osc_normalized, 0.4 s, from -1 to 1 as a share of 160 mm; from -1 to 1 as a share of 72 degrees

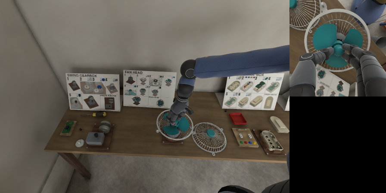R 586 -330 180, -2 3 -100, -37 93 4, 23, tips 0 -23 176, 15 22 177, -15 22 177. Base. Camera 136 -27 892, 69 -16 -71, -23 -97 0

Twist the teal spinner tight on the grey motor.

[-0.007, -0.004, 0.000, -0.005, -0.001, -0.334, 0.90, 0.000, 0.000, 0.000, 0.000, 0.000, 0.000, 0.000, 0.000, 0.000, 0.000, 0.000, 0.000]
